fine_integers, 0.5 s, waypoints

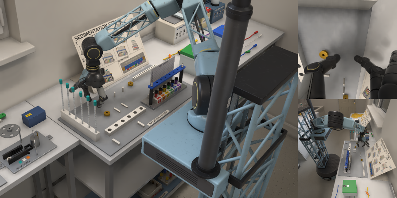R 665 -2 831, -1 0 -100, 100 0 -1, 41, tips 0 -33 176, 30 125 157, 0 31 178, -30 123 159. Camera -419 969 1952, 49 -63 -60, -76 -65 6
66469,-156,83131,-22172,-22146,74,4089,0,-3333,17578,3034,12471,15696,0,3086,17817,-3034,12268,15888

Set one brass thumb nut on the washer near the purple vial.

58892,-458,84806,-23053,-21318,4,4075,0,-3306,17630,3034,12504,15701,0,3108,17818,-3034,12485,15681
